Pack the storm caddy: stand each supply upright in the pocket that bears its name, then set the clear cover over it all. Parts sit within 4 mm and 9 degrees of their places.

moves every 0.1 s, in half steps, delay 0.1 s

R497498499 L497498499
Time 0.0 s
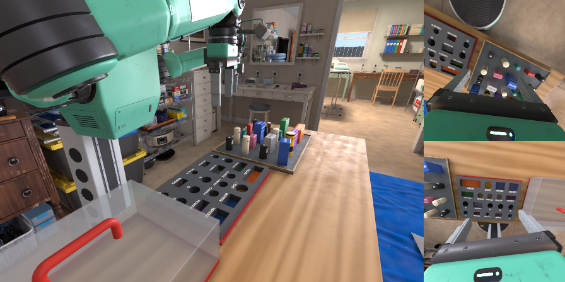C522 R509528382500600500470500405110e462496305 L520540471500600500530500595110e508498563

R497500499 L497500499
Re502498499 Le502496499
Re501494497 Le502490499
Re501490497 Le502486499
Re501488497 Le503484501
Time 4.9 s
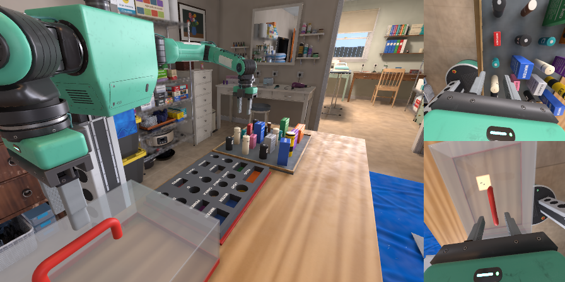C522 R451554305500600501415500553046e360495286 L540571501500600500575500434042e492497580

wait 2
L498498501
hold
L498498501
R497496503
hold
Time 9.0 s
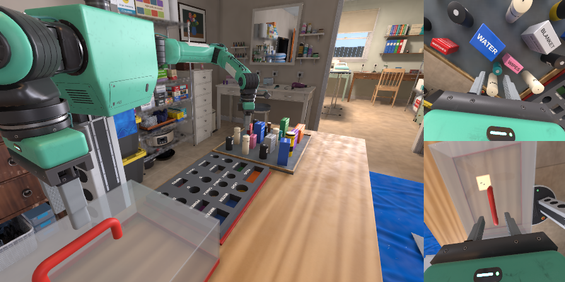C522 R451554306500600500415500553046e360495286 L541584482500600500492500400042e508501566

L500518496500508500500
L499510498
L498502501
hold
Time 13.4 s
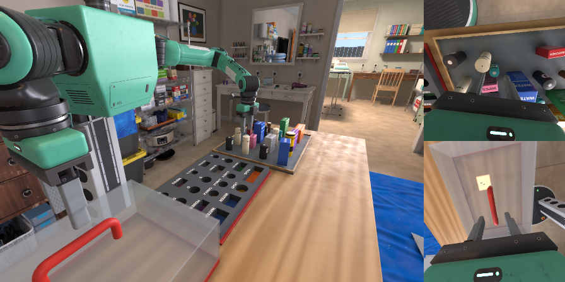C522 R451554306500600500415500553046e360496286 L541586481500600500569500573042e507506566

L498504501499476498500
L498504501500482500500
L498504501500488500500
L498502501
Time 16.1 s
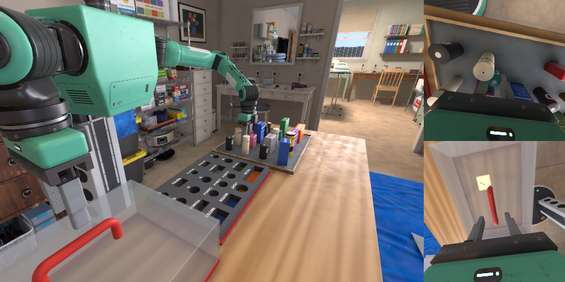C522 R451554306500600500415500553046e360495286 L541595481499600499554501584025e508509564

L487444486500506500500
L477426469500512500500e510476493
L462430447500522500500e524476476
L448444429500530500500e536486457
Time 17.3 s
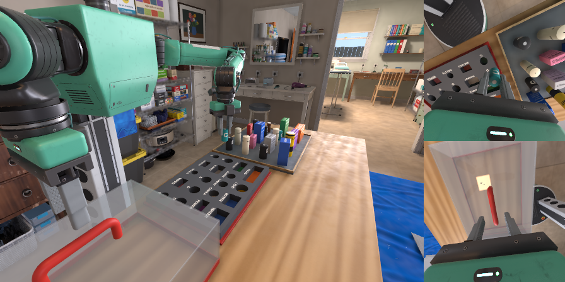C522 R451554306500600500415500553046e360495286 L508574436500600500594500534025e529506527

L436502413500536500500
L437504415498536501500
L437506415498538501500
L437508415498536501500
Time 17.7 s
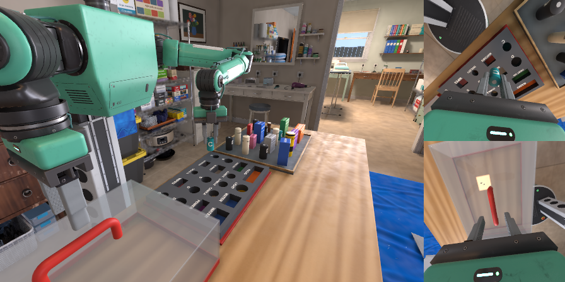C522 R451554305500600500415500553046e360495286 L494575416500600500600500506025e533509501

L436508413498536501500e493510384
L437508415499536498500e487506385
L437510415499536498500e480508388
L437512415498536501500
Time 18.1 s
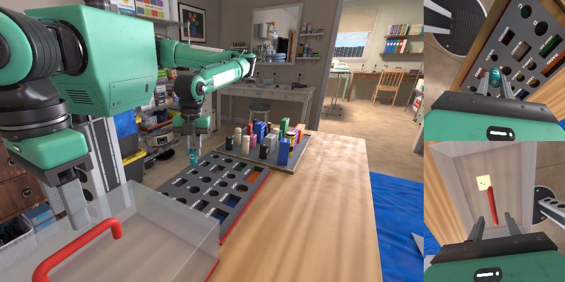C522 R451554305500600500415500553046e360495286 L480578396500600500598500478025e530511475

L438516416498536501500
L441520419498534501500
L449524431497530499500
L458528447497524499500
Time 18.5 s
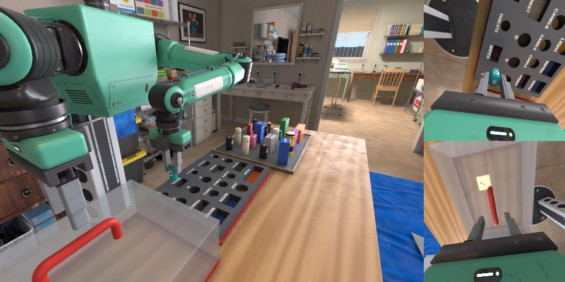C522 R451554305500600501415500553046e360495285 L467583378500600500589500453025e522515454

L475524470500514500500
L490518487500506500500
L497510497
L499502503
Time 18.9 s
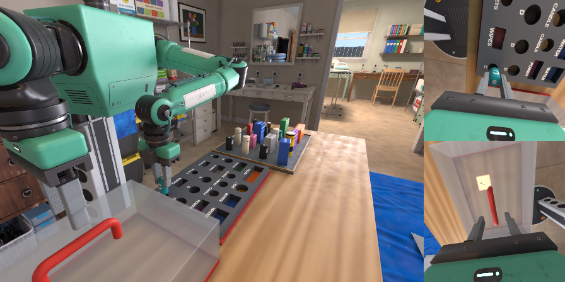C522 R451554306500600500415500553046e361495285 L464587374500600500585500447025e518518449

hold
hold
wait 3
L500498504
hold
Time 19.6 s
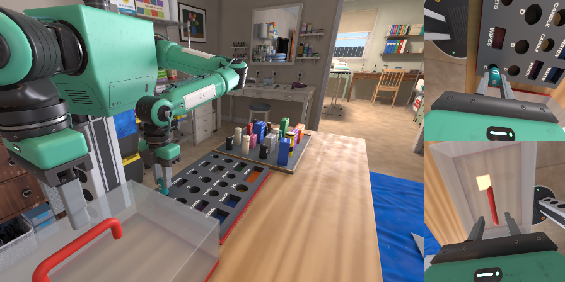C522 R451554305500600501415500553046e360495285 L464587374500600499585500448025e519518449

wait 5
L497500503
L495504504500502500500
L496508506
L496508506500502500500
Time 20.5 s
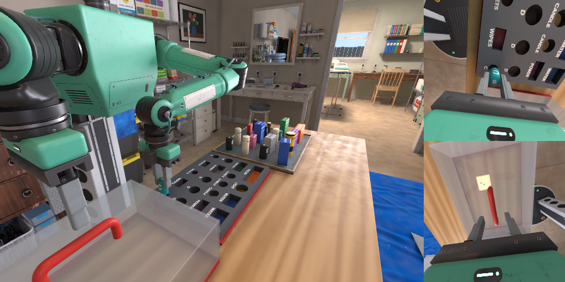C522 R451554305500600501415500553046e360495285 L464588374500600500585500447025e519518450

L494508507
L495508504
L499508503
L499510503
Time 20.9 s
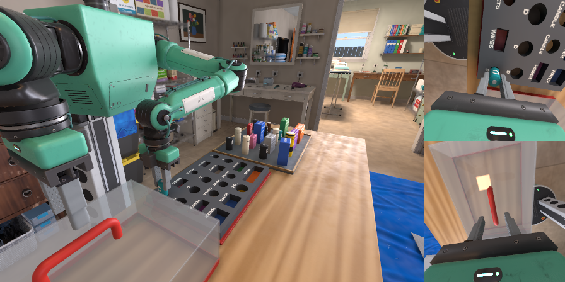C522 R451554306500600501415500553046e361495285 L463591375500600500584500446025e518520450

L499510503
L499508503e498498495
L499508503
L498510501
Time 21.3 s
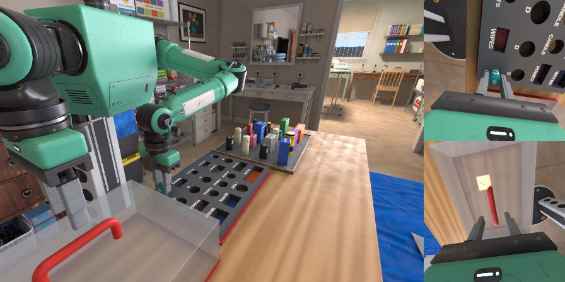C522 R451554306500600501415500553046e360495285 L463593375500600500584500446025e518520449

L498510501
L499508503
L499508503
L499506503
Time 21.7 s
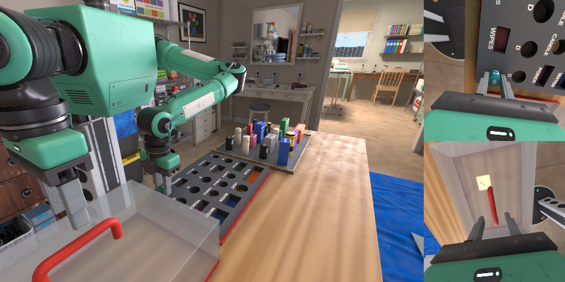C522 R451554306500600501415500553046e361495285 L463596375500600500584500446025e518521449

L499502503
hold
hold
L499502503500500500510
L499502503500500500509
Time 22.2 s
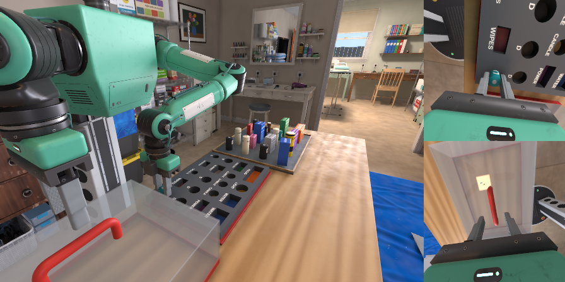C522 R451554306500600501415500553046e361495285 L463596375500600500584500446033e518521449

hold
hold
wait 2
L499488503
L501476506
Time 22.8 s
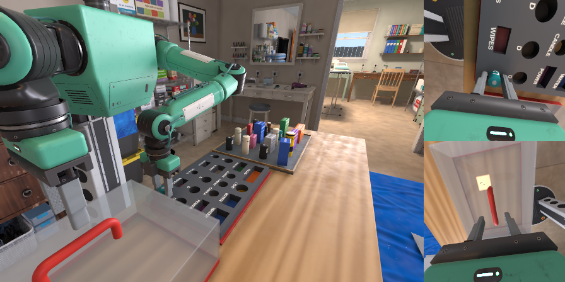C522 R451554305500600501415500553046e361495285 L463596375500600500584500446034e518521449

L512468521
L524464542
L537466562500498500500
L545472580
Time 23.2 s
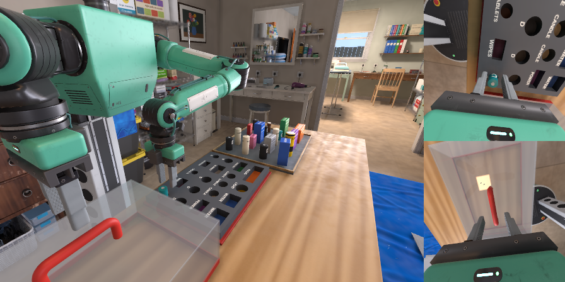C522 R451554305500600501415500553046e361495285 L468589383500600500585500447034e523517458

L551478589500498500500e538474588
L551484589500496500516e533474592
L552486590
L551488589502498499500
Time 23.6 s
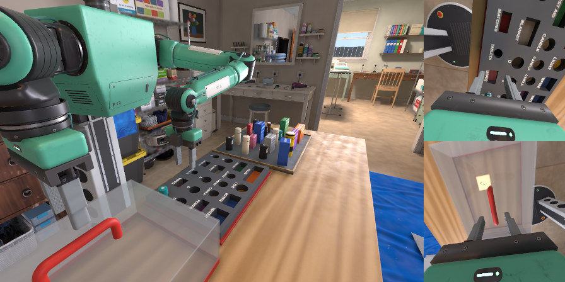C522 R451554306500600501415500553046e360495286 L479585400500600499586500449050e530513474

L552490590502496499500
L552490590
L552490590500498500500
L552492590500496500500e495474610
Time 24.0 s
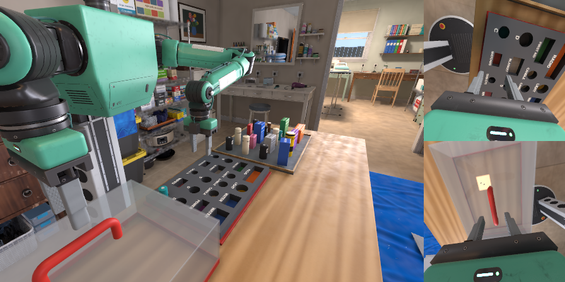C522 R451554306500600501415500553046e360495286 L491583420500600500587500450050e533509498

L551494589
L552494590502498499500
L552496590502496499500
L552496590
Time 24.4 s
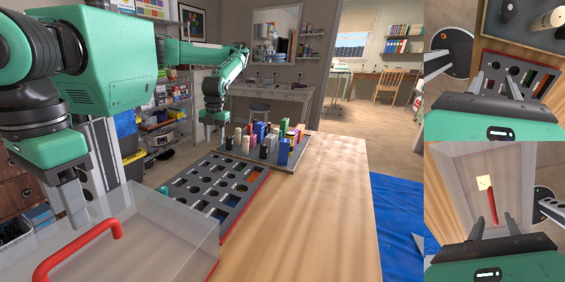C522 R451554306500600501415500553046e360495286 L504582442500600500588500453050e529503529

L552498590500498500500
L551500589500496500500e456482592
L543504575
L535506561
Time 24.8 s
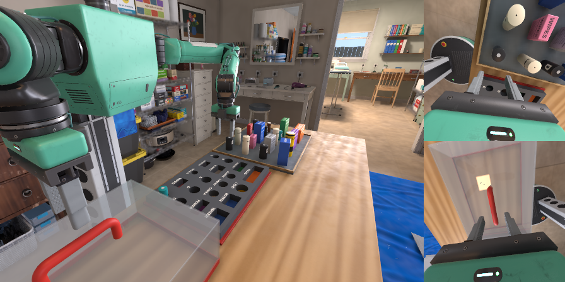C522 R451554306500600501415500553046e360495286 L515582458500600500589500455050e522500546

L523510540
L513512523502498499500
L504508509
hold
